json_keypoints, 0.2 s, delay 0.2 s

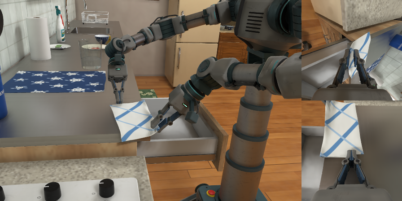R 542 21 929, -7 71 -70, 99 11 1, 0. L 430 231 934, 61 -17 -78, 79 1 61, 11. Base. Camera 536 902 1290, -11 -92 -38, -99 11 4
{"right": {"points": [550.6, -63.9, 1013.6, 532.4, 20.1, 929.3, 552.2, 22.3, 929.5]}, "left": {"points": [357.0, 252.0, 1027.3, 441.9, 231.5, 943.6, 417.7, 231.0, 924.7]}, "base": [0.0, 0.0, 0.000]}

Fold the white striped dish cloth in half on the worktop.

{"right": {"points": [551.0, -63.7, 1011.3, 532.7, 19.9, 926.6, 553.0, 22.1, 926.9]}, "left": {"points": [357.3, 251.2, 1052.8, 439.3, 229.2, 965.9, 407.9, 228.7, 944.7]}, "base": [-0.1, -0.2, 0.000]}
